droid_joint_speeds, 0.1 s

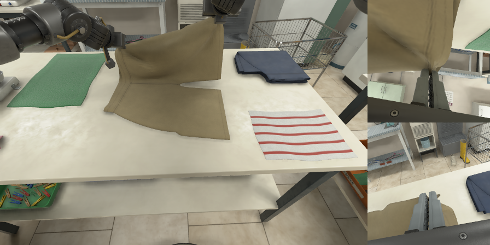R joints 123 12 -125 72 -47 -18 -24, 815 -182 1149, 88 -9 -47, -10 -99 0, 4. L joints 102 19 -107 61 -38 -18 120, 858 195 1038, 84 -8 -54, 14 99 6, 4. Torso joints 657. Base. Head -5 48. Camera 129 -7 1351, 67 -6 -74, -9 -100 0

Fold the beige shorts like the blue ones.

[0.00, 0.00, 0.00, 0.00, 0.00, 0.00, 0.00, 0.95, 0.00, 0.00, 0.00, 0.00, 0.00, 0.00, 0.00, 0.95, 0.000, 0.000, 0.000, 0.00, 0.00, 0.00]
